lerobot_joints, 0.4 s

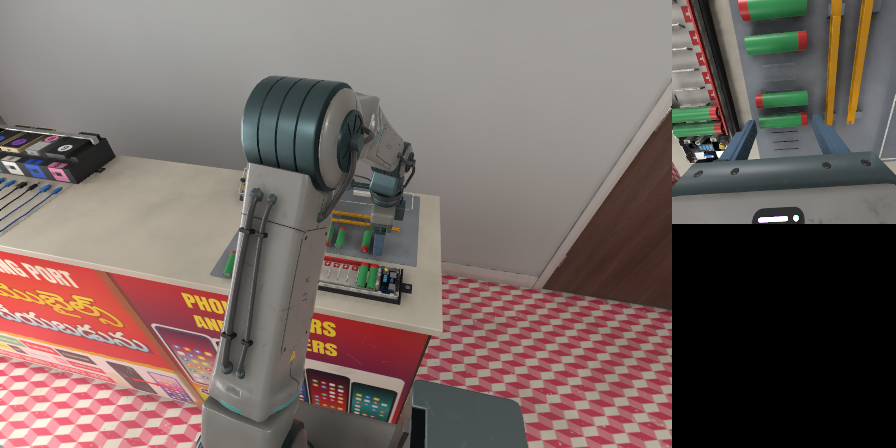R joints 96 28 -8 101 5 52 -106, -40 -497 28, 1 0 -100, 1 -100 0, 73. Torso joints 563. Base. Head -77 42. Camera -58 68 584, 16 -72 -68, -98 -22 0
{"j1.pos": 95.8, "j2.pos": 27.6, "j3.pos": -7.6, "j4.pos": 100.5, "j5.pos": 5.0, "j6.pos": 52.4, "j7.pos": -106.1, "grip.pos": 66, "t1.pos": 563.4, "forward.pos": 0.0, "left.pos": 0.0, "turn_left.pos": 0.0, "pan.pos": -77.4, "tilt.pos": 42.5}

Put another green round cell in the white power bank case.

{"j1.pos": 95.7, "j2.pos": 27.6, "j3.pos": -7.6, "j4.pos": 100.6, "j5.pos": 5.1, "j6.pos": 52.3, "j7.pos": -106.1, "grip.pos": 45, "t1.pos": 563.4, "forward.pos": 0.0, "left.pos": 0.0, "turn_left.pos": 0.0, "pan.pos": -77.3, "tilt.pos": 42.5}
